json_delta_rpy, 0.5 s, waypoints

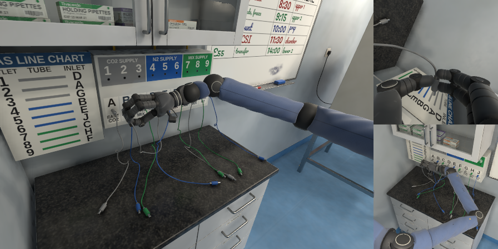R 909 46 345, 22 95 -22, -42 29 86, 5, tips 0 -15 157, 15 10 160, -15 14 161. Base. Camera 367 320 644, 60 -64 -47, -70 -71 7

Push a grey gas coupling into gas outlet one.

{"arm": {"position": {"x": 93.3, "y": -18.2, "z": 80.1}, "rotation": {"roll": 17.8, "pitch": 17.8, "yaw": -0.3}, "grip": 0.00, "thumb": {"thumb_x": 0.0, "thumb_y": 16.9, "thumb_z": -10.1}, "index": {"index_x": 0.0, "index_y": -15.5, "index_z": -9.0}, "middle": {"middle_x": 0.0, "middle_y": -16.5, "middle_z": -9.3}}, "base": {"forward": 0.0, "left": 0.1, "turn_left": 0.0}}
